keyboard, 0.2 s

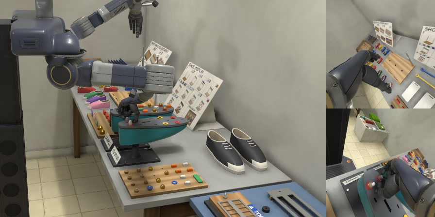R -115 601 1511, -4 100 3, -81 -5 59, 14, tips 17 27 107, 17 67 108, 6 44 73, -10 41 62, -22 40 58. L -115 325 2090, 0 100 0, -1 0 -100, 96, tips 15 12 123, 21 -106 124, 4 -106 125, -13 -107 122, -28 -104 102. Base. Camera 753, 2 33 94, 100 -6 0

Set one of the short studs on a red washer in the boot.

R> r9 w1 x1 ring 0 0 2
